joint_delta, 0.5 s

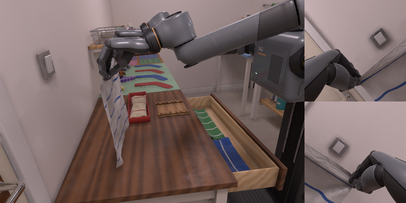R joints 75 33 -48 88 17 -73 61, 748 -18 1185, 57 2 -82, 82 2 57, 0, tips 13 42 123, 23 45 123, 6 52 127, -13 47 121. L joints 131 75 -134 102 35 -29 100, 739 248 1183, 56 2 -83, -83 -2 -56, 0, tips 16 -43 123, 24 -51 125, 6 -49 124, -13 -48 121. Torso joints 598. Base. Camera 632 783 1325, -1 -91 -41, -100 5 -8

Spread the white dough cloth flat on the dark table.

R500501500500500498499500t508529486i499487494m500486493r500500500 L500501500500499500500500t505472486i498519491m500508495r500500500 B500500500
